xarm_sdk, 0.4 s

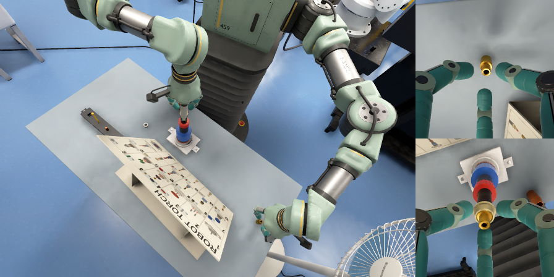R 444 -39 231, 0 0 -100, -90 -43 0, 31, tips 0 -23 146, 20 11 146, -20 12 147. L 619 351 58, 0 -1 -100, 98 18 0, 29, tips 0 22 147, 19 -11 146, -19 -11 146. Base. Camera 746 103 744, -43 -6 -90, -39 91 12
right.set_servo_cartesian([443.8, -38.7, 230.5, -179.7, 0.0, -64.4])
right.set_gripper_position(184)
right.move_thumb(0.0, -23.2, 146.2)
right.move_index(20.3, 11.4, 146.3)
right.move_middle(-20.3, 11.9, 147.1)
left.set_servo_cartesian([619.0, 351.3, 58.2, -179.8, 0.3, 100.1])
left.set_gripper_position(173)
left.move_thumb(0.0, 22.3, 146.6)
left.move_index(19.5, -11.1, 146.4)
left.move_middle(-19.4, -11.4, 146.1)
base.move(0.0, 0.0, 0.0)

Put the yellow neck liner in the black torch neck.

right.set_servo_cartesian([462.5, -107.1, 247.4, -179.7, -0.1, -64.4])
right.set_gripper_position(115)
right.move_thumb(0.0, -19.1, 146.2)
right.move_index(15.8, 8.7, 145.3)
right.move_middle(-15.2, 8.5, 145.3)
left.set_servo_cartesian([619.0, 351.3, 58.3, -179.8, 0.3, 100.1])
left.set_gripper_position(174)
left.move_thumb(0.0, 22.1, 146.7)
left.move_index(19.7, -11.3, 146.4)
left.move_middle(-19.6, -11.6, 146.2)
base.move(0.0, 0.1, 0.0)
